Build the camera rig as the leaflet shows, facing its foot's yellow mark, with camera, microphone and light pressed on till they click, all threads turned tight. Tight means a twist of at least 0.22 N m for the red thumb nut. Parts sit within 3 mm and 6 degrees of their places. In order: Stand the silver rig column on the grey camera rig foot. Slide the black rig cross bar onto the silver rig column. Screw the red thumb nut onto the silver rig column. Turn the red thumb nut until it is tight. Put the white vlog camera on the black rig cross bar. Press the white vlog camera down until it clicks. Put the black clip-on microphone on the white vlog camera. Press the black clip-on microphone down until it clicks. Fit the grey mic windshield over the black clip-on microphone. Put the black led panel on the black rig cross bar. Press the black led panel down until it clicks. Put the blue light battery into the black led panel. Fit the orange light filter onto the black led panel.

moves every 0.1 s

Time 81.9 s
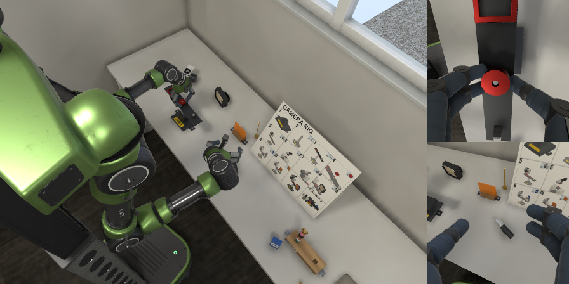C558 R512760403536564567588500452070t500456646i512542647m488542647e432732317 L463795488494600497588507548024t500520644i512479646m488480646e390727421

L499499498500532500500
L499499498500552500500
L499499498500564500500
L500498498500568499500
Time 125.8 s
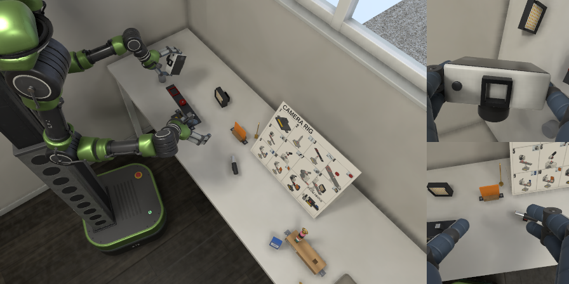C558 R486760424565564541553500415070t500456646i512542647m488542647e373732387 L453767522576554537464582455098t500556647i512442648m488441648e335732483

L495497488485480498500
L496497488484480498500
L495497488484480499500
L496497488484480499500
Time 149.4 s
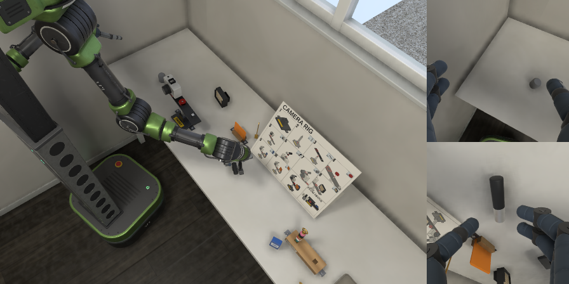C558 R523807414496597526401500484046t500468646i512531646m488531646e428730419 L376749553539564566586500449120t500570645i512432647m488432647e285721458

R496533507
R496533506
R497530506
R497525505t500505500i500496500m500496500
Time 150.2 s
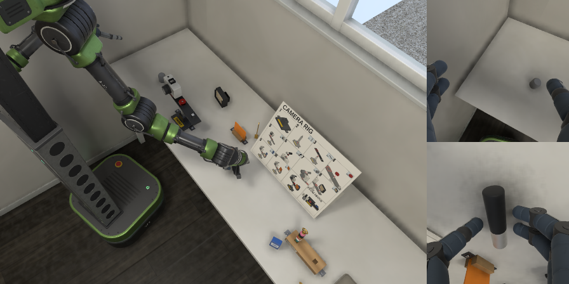C558 R522822418496596526401500485035t500474645i512526646m488526646e433728419 L376749553539564566586500449120t500570645i512432647m488432647e285721458

Rt500501500i500499500m500499500
R499500500t500502500i500497500m500497500
Rt500509501i500490501m500490501
Rt500502500i500499500m500499500
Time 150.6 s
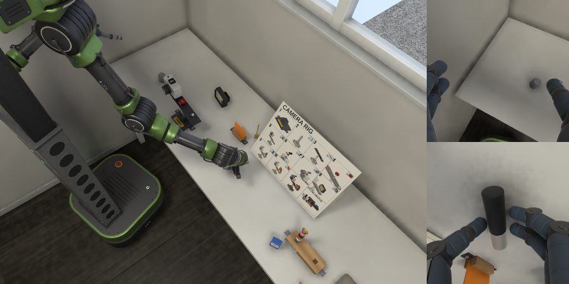C558 R522822418496597526401500485022t500481645i512519647m488519647e433728419 L376749553539564566586500449120t500570645i512432647m488432647e285721458

Rt500507498i500494498m500494498
Rt500513495i500489496m500489496
Rt500516494i500487496m500487496
hold
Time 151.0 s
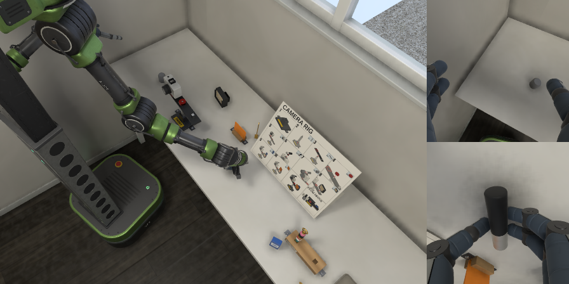C558 R522822418496597526401500485017t500484644i512517646m488517646e433728419 L376749553539564566586500449120t500570645i512432647m488432647e285721458

Rm500488496
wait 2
R499491500
R497482500
R491467500
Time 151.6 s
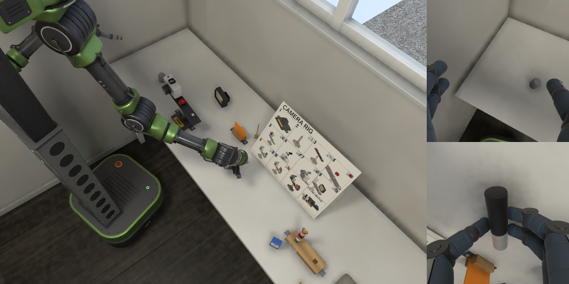C558 R522821417496597526401500485017t500484644i512517646m488517646e432729419 L376749553539564566586500449120t500570645i512432647m488432647e285721458

R481456501
R466455502
R453460503
R449471504
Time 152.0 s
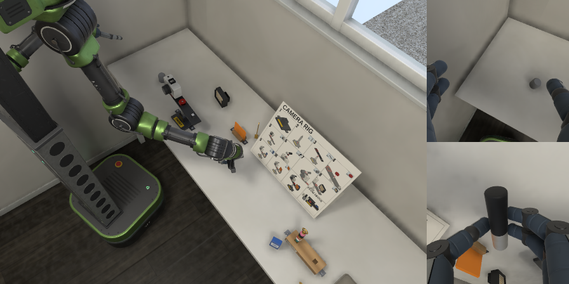C558 R514808418496597526401500485017t500484644i512517646m488517646e418733422 L376749553539564566586500449120t500570645i512432647m488432647e285721458

R454479503
R469488502
R484494501
hold
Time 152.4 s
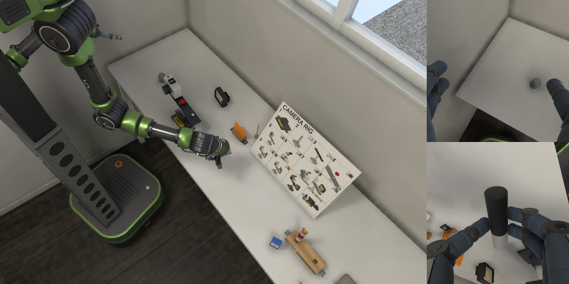C558 R502802419496597526401500485017t500484644i512517646m488517646e405734425 L375749553539564566586500449120t500570645i512432647m488432647e285721458

hold
hold
hold
hold
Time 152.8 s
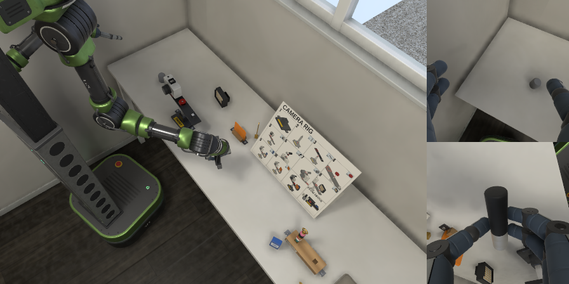C558 R502802419496597526401500485017t500484644i512517646m488517646e405734425 L376749553539564566586500449120t500570645i512432647m488432647e285721458

B500499500
B497493500
B491482500
B484469500
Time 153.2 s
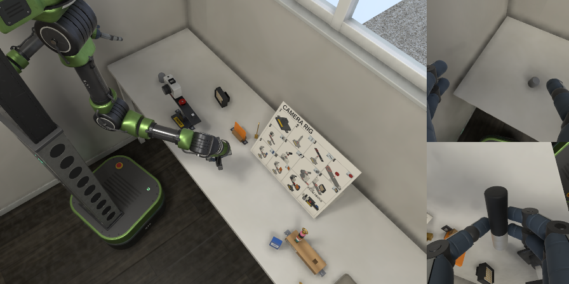C558 R504802416496597525401500485017t500484644i512517646m488517646e407734423 L377750551539565566586500449120t500570645i512432647m488432647e287721455

B478458500
B474449501
B471443501
B470441501
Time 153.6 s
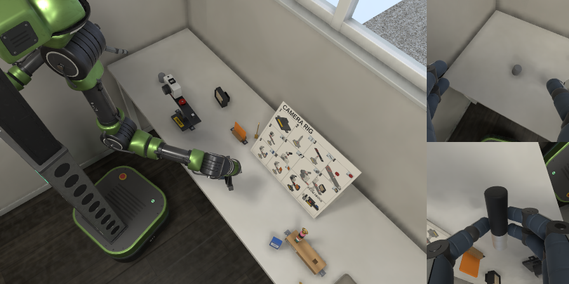C558 R514802393496596526401500485017t500484644i512517646m488517646e416734403 L387749527539564566586500449120t500570645i512432647m488432647e295721435

B471443500
B474449500
B478457500
B484468500
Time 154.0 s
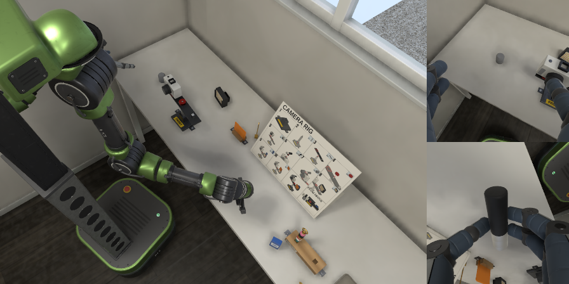C558 R524802372496596526401500485017t500484644i512517646m488517646e426734381 L397749506539564566586501449120t500570645i512432647m488432647e306721413

B490480500
hold
R498498504499500500500
hold
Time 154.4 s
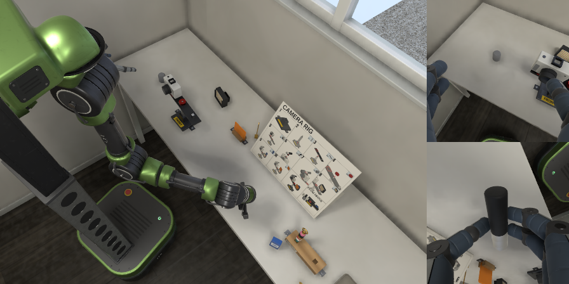C558 R525802369496597526401500485017t500484644i512517646m488517646e428734376 L398749503539564566586500449120t500570645i512432647m488432647e309721408

hold
hold
hold
hold
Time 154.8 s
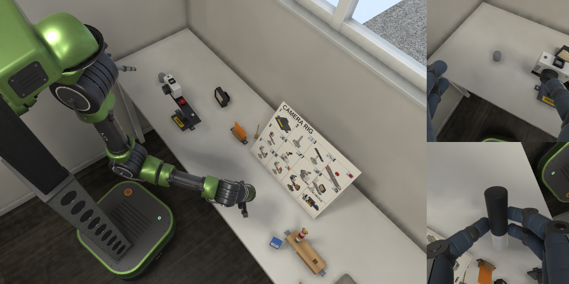C558 R525802370496597525401500485017t500484644i512517646m488517646e428734376 L398749504539564566586500449120t500570645i512432647m488432647e308721408

hold
R499499501
hold
hold
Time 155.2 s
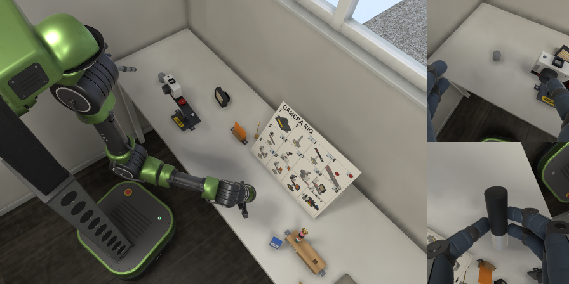C558 R525802370496597525401500485017t500484644i512517646m488517646e428734376 L398749504539564566586500449120t500570645i512432647m488432647e308721408

hold
hold
R494497509500495500500
R489493520500490500500
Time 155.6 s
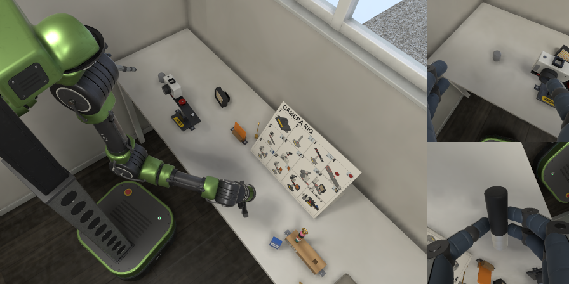C558 R524802371495597525401500483017t500484644i512517646m488517646e428734376 L398749503539564566586500449120t500570645i512432647m488432647e308721408

R480488535499483500500
R474484547499479500500
R470480555499476500500
R467479559499475501500
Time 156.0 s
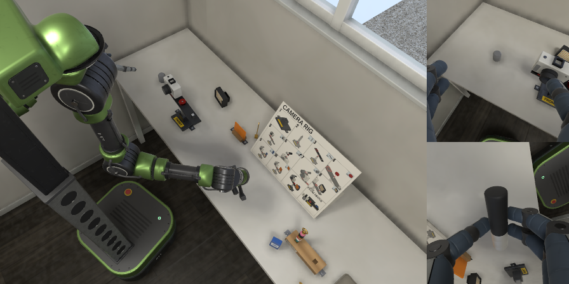C558 R517797385490597522408499461017t500484644i512517646m488517646e422734377 L398749504539564566586500449120t500570645i512432647m488432647e308721408

R467478560500474501500
R466478561500475501500
R466477561500475501500
R466477561500475501500t500512496i500488496
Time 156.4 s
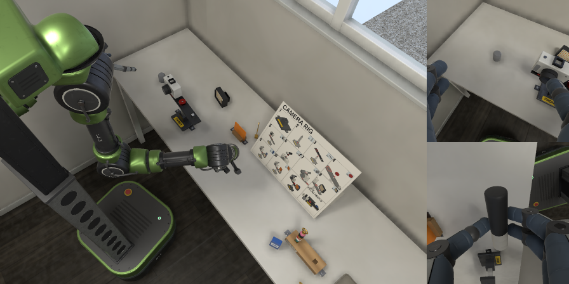C558 R506790405484597517422498437017t500484644i512517646m488517646e416734377 L398749504539564566586500449120t500570645i512432647m488432647e308721408

R466477562500475501500
R466478562500476501500
R466478562500476501500
R466478562500476501500
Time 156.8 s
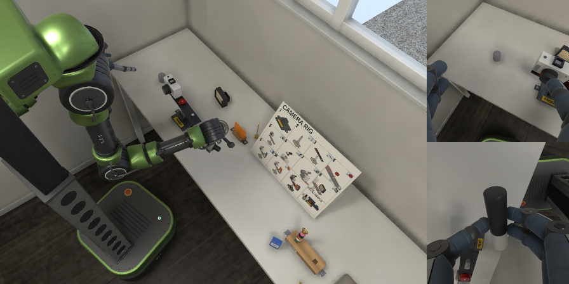C558 R495783424479597511442497418017t500483644i512516646m488517646e416734374 L398749504539564566586500449120t500570645i512432647m488432647e308721408

R466478562500476501500
R466479562500476501500
R466479563500476501500
R465479563500475501500
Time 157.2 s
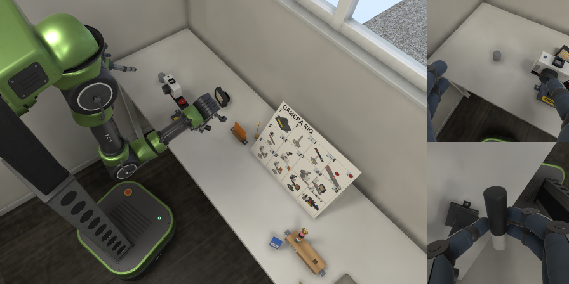C558 R485777444477597504466495406017t500483644i512516646m488517646e421734375 L398749504539564566586500449120t500570645i512432647m488432647e308721408

R465480564500475501500
R465481564500475501500
R465482564500476501500
R465482563499475501500
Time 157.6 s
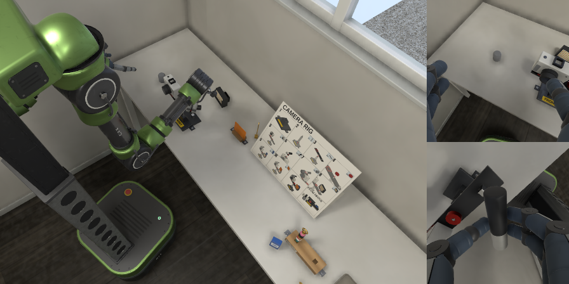C558 R474771464476597496493494400017t500483644i512516646m488517646e430734384 L398749504539564566586500449120t500570645i512432647m488432647e308721408

R465483563499475501500
R465485563499475501500
R465487563500475501500
R465489562500475501500
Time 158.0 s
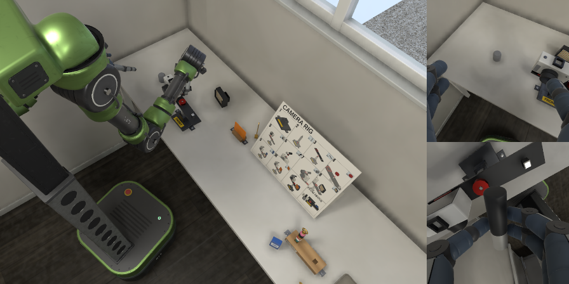C558 R463767485478597488521493403017t500483644i512516646m488517646e437731399 L398750504539564566586500449120t500570645i512432647m488432647e308721408

R466493560500474501500
R467496556500475501500
R473500547500479501500
R479502536500483500500
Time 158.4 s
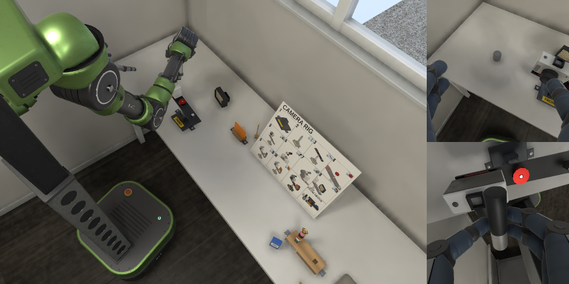C558 R453766502481596481546492412017t500483644i512516646m488517646e440724416 L398750504539564566586500449120t500570645i512432647m488432647e308721408

R485504525500488500500
R490504516501491500500
R494503508
hold
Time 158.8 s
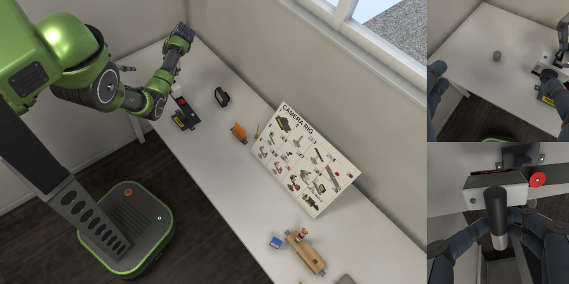C558 R450767508483596480555492417017t500483644i512516646m488517646e441720424 L398750504539564566586500449120t500570645i512432647m488432647e308721408

R499500500
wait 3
R500499499
R501499498
hold
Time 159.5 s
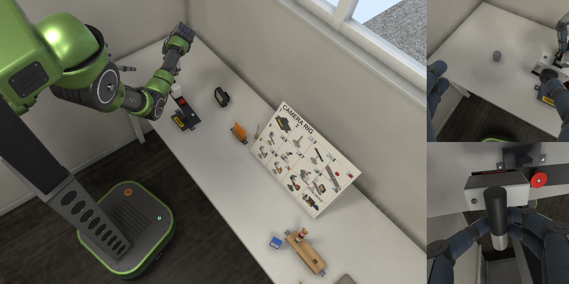C558 R450767508483596480555493417017t500483644i512516646m488517646e441720424 L398750504539564566586500449120t500570645i512432647m488432647e308721408

hold
hold
hold
R501500497503500503500
R501500495506500507500
